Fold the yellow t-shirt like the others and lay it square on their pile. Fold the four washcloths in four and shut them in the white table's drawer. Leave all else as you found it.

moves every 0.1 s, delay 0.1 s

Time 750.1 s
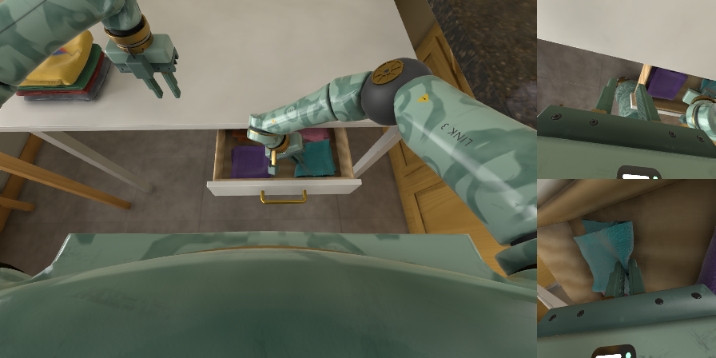C568 R530652326554584499416554499009e551558306 L442595342500600500600500501032e393552291 E500569

hold
hold
hold
hold
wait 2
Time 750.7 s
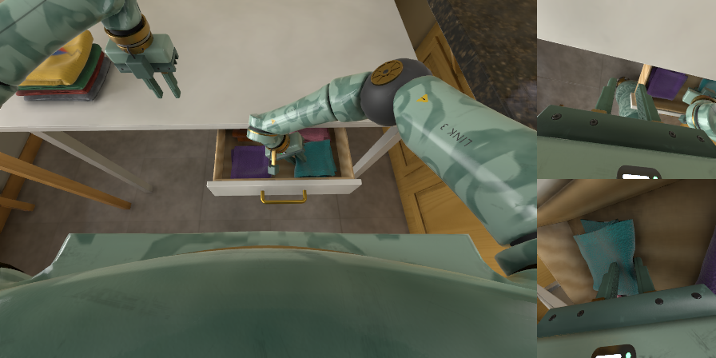C568 R530652326554584499416554499026e551558306 L442595342500600500600500501032e393552291 E500569

hold
R494499499
R487499499500499502500
R478497499500499505500
R474494500501500507500
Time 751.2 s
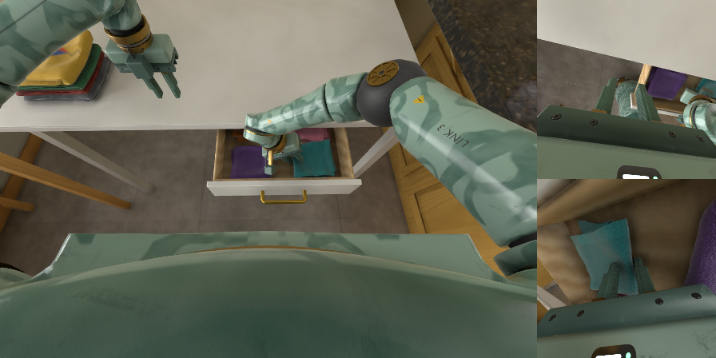C568 R525652326552586500414552498026e548558306 L442595342500600500600500501032e393552291 E500569

R480487500502503510500
R489480499502506513500
R497474499502507513500
R501472499502507511500
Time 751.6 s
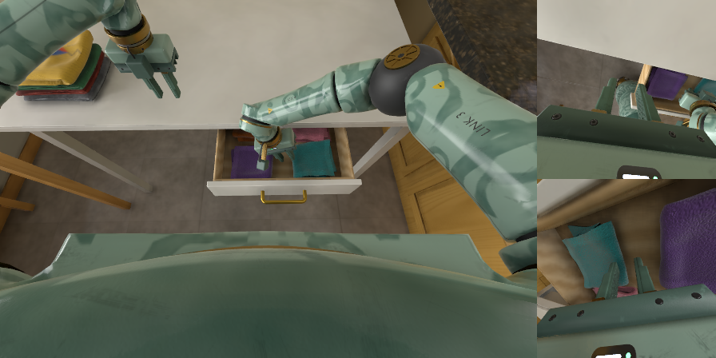C568 R519644326537593499407537506026e556552309 L442595342500600500600500501032e393552291 E500569

R502472499503508511500
R501473498503510511500
R500476496504513508500
R499478493504515506500e521494500
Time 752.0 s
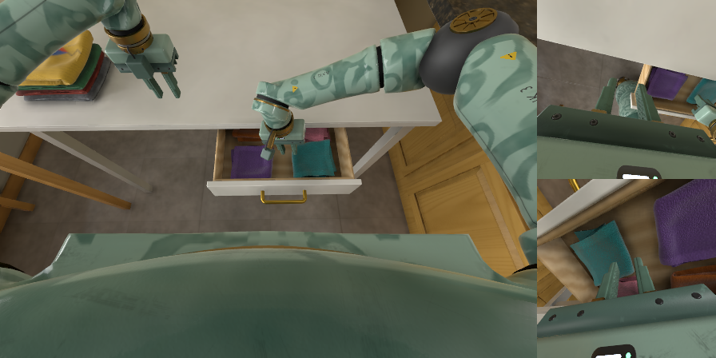C568 R519633325522597500405522521026e569545311 L442595342500600500600500501032e392552291 E500569

R498480489504517505500
R498481487504517505500
R498482485505517505500
R498484483505517505500
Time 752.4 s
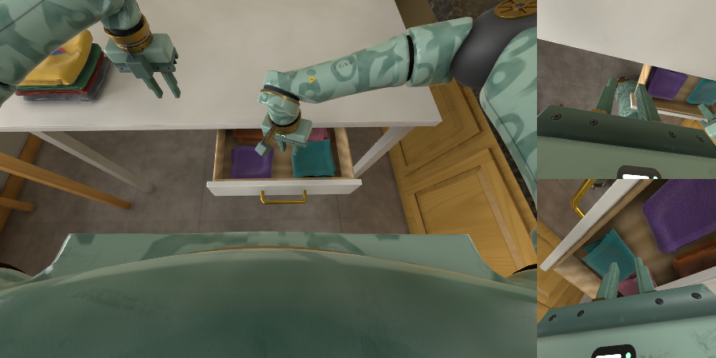C568 R518624320515599503412512546026e577543310 L442595342500600500600500501032e393552291 E500569

R498487482504517505500
R498489482504517505500
R498493482504517505500
R498496483504517505500
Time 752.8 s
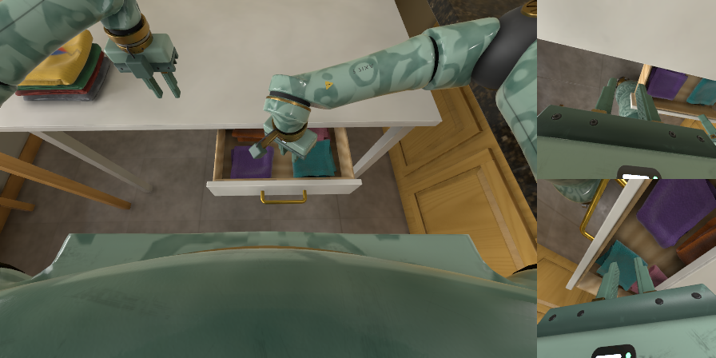C568 R518619312508599506426502567026e582544309 L442595342500600500600500501032e393552291 E500569

R498498483503518504500
R499499484503518504500
R498500484503518504500
R498501484503518504500
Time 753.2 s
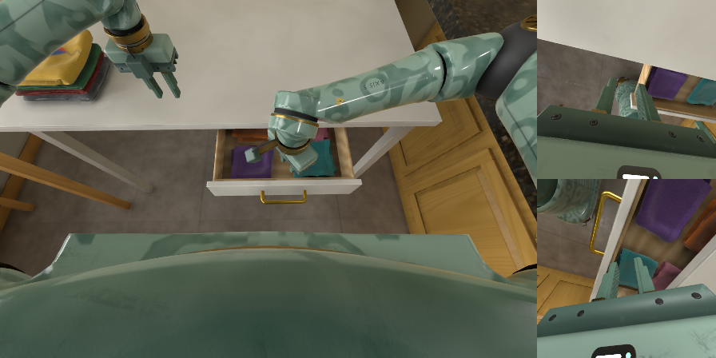C568 R517619306504599510446494584026e584547308 L442595342500600500600500501032e393552291 E500569

R498501483503517504500
R499501484503517504500
R499503484502518504500
R498504483503518504500e496506499
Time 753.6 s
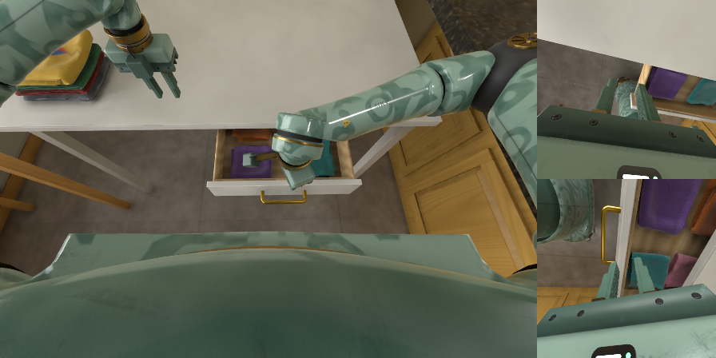C568 R516620299501599513470488595026e585552306 L442595342500600500600500501032e393552291 E500569

R498505483503518504500e492501501
R498505484503517503500e491500502
R498505487502514503500e492502501
R499503490501509502500e495501501
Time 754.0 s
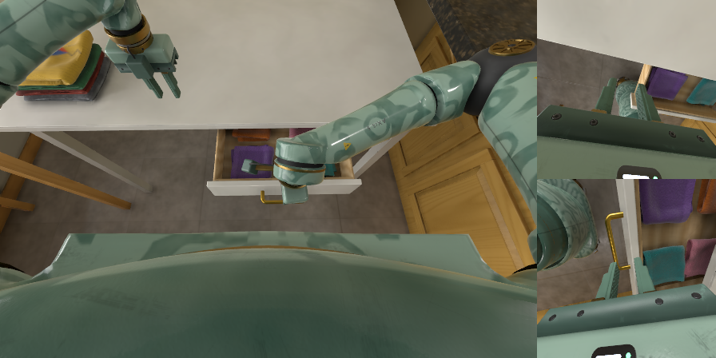C568 R515623293500599517495483598026e582553307 L442595342500600500600500501032e393552291 E500569

R500502494500504501500
R500500498
hold
hold
R500504499501500500504
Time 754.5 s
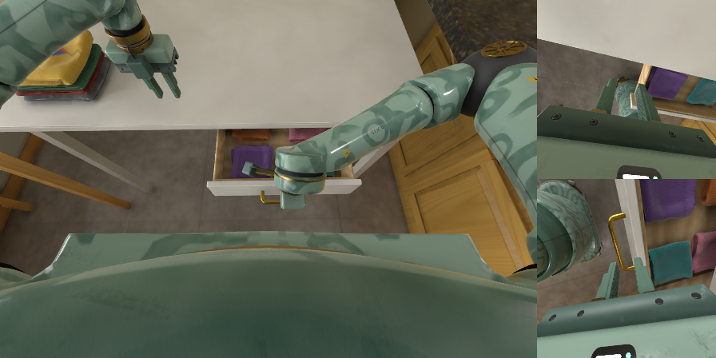C568 R515623291500599517499483598026e581553307 L442595342500600500600500501032e393552291 E500569

R500509498e495500501
R500514496e492499502
R500516496
R500518496501501500500
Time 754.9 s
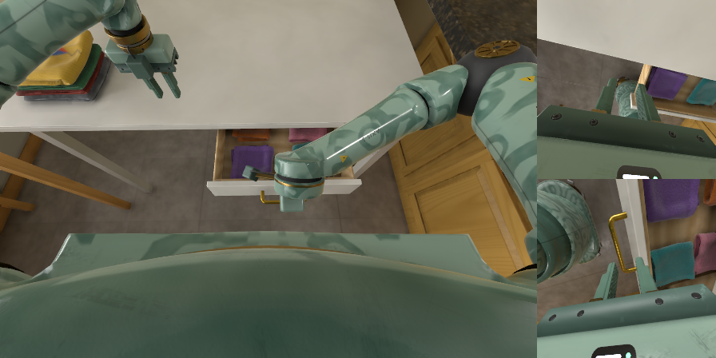C568 R515628290500598518499482598030e579554307 L442595342500600500600500501032e393552291 E500569

R500518495
R500518495
R500517495
R500514496
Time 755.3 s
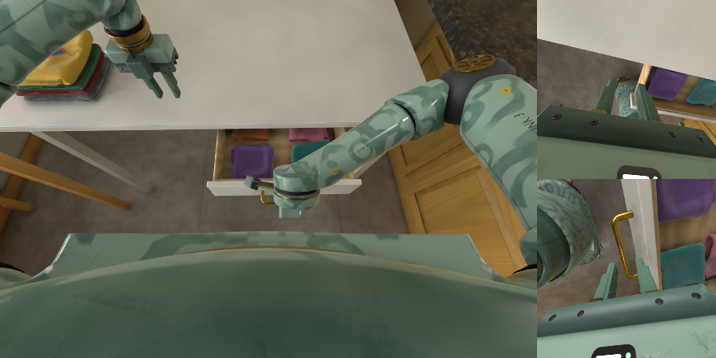C568 R515636288500598519500481598030e578560306 L442595342500600500600500501032e393552291 E500569

R500509498501500500500e495502500
R500505498
R500501499
hold
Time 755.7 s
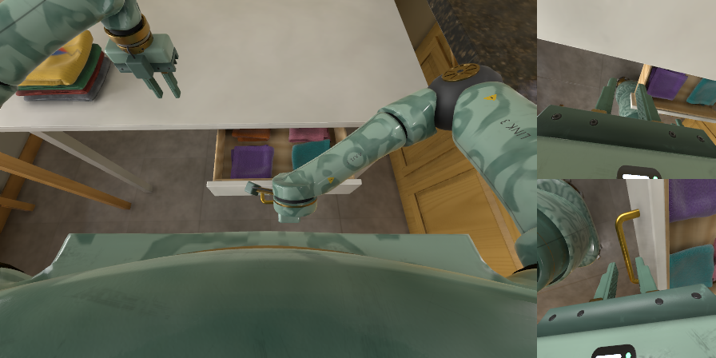C568 R515639288500598520499480598030e576561306 L442595342500600500600500501032e393552291 E500569

hold
R500501500
R500503500
R500505501
R500505501
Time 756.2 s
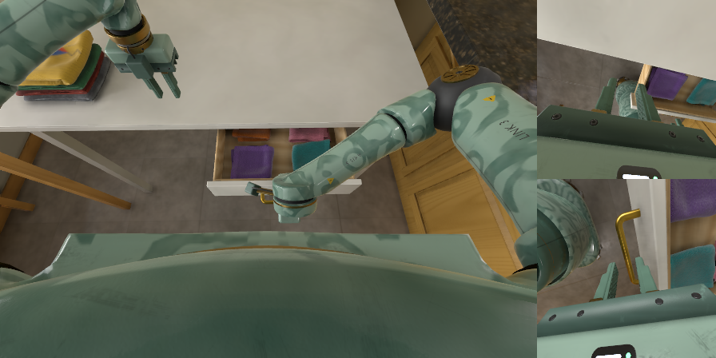C568 R515640288500598520500480598030e576561305 L442595342500600500600500501032e393552291 E500569

R500505501e499500500
R500505501e498499501
R500505501
R501506500
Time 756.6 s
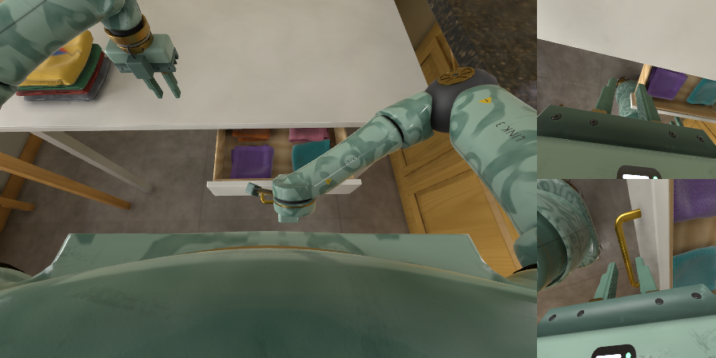C568 R515643288500598520499480598030e576562305 L442595342500600500600500501032e393552291 E500569

R501506500
R500505500
R500505501
R500505501499499500500
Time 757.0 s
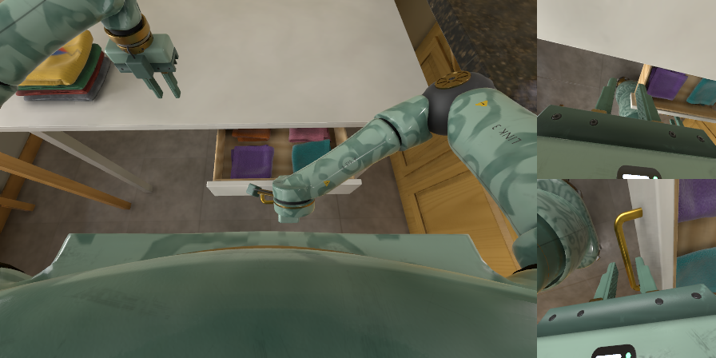C568 R515645289500598520500480598030e576563305 L442595342500600500600500501032e393552291 E500569

R500505501e499500500
R500505500e498500500
R500505500e498501500
R500506500
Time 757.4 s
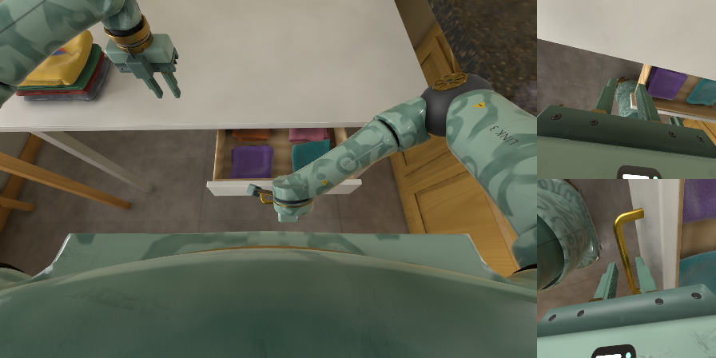C568 R515648289500598519499481598030e575564305 L442595342500600500600500501032e393552291 E500569

R500506501
R500505501
hold
hold
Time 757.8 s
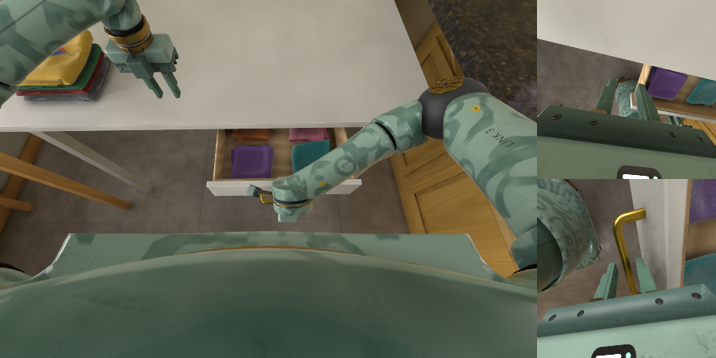C568 R515650290500598519499481598030e575565304 L442595342500600500600500501032e393552291 E500569

hold
R500500500500500500470
hold
hold
R500500498
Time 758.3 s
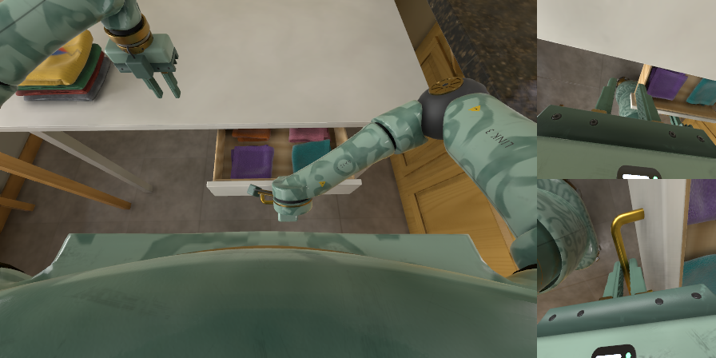C568 R515650290500598519498481598012e575564304 L442595342500600500600500501032e393552291 E500569

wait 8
R500500503501501500500
R500500509502501500500
R500500517504501500500e498493503
R500501524506501501500e497491504
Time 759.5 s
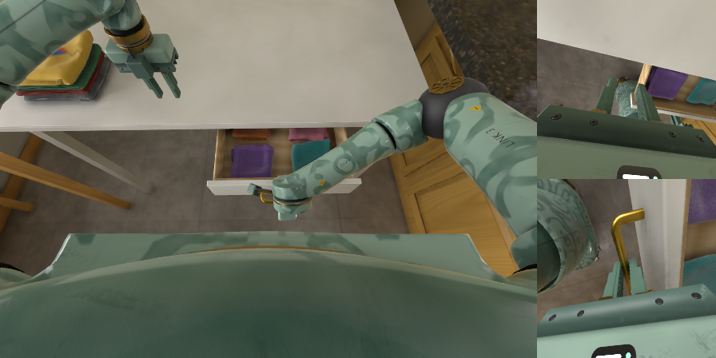C568 R515650293500598520498479598012e575564305 L442595342500600501600500501032e393552291 E500569

R500501527506501500500e497491504
R500501527506501500500e496492504
R500501527507501500500e493490505
R500501527508501500500e490488506
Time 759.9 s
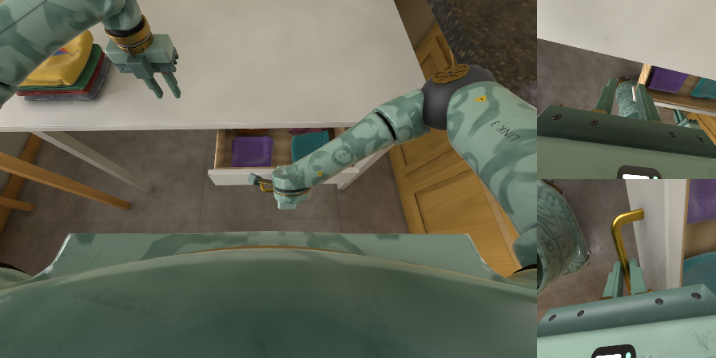C568 R515650302499596528498472596012e573559307 L442595342500600500600500501032e393552291 E500569

R500501527508502500500e488487506
R500501526508502500500e487487505
R500500527508501500500e486487505
R500500527508501500500e485487505
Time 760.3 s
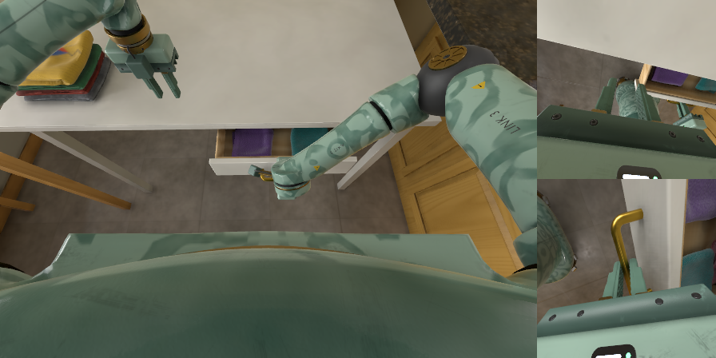C568 R515650312499593537499463593012e569554309 L442595342500600501600500501032e393552291 E500569

R501500527508501500500e483487504
R501500527508502500500e482487503
R501500527508502500500e480487502
R501500527509502500500e479488502
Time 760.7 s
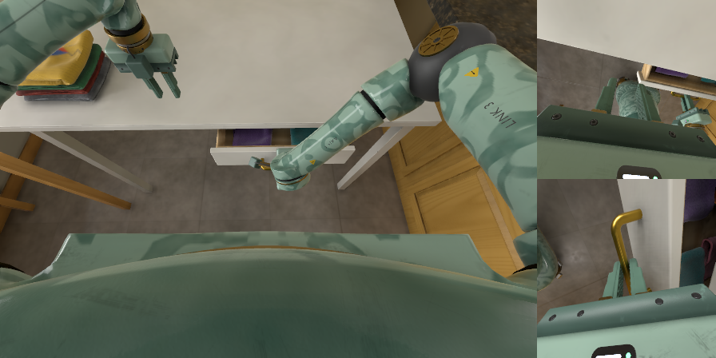C568 R515650321499589546499454589012e562548311 L442595342500600501600500501032e393552291 E500569

R501500527509501499500e479490501
R501500526508501499500e482492500
R501500526505502500500e490495499
R501500526504502500500
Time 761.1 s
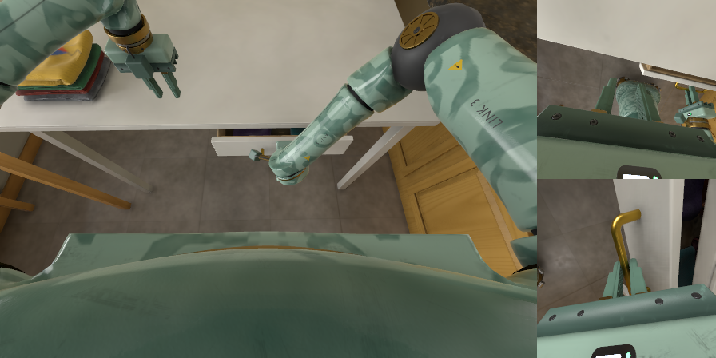C568 R515650331499584554499446584012e555544311 L442595342500600501600500501032e393552291 E500569

R501500525503501500500e506505500
R501500524503501500500e511509500
R502500521503501500500
R502500516
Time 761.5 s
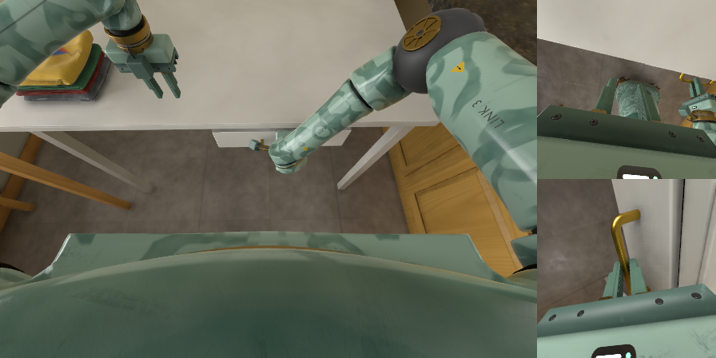C568 R514650339499583556499444583012e558546311 L442595342500600500600500501032e393552291 E500569

hold
R502500505
R502500504
hold
L500500500
R502500505
hold
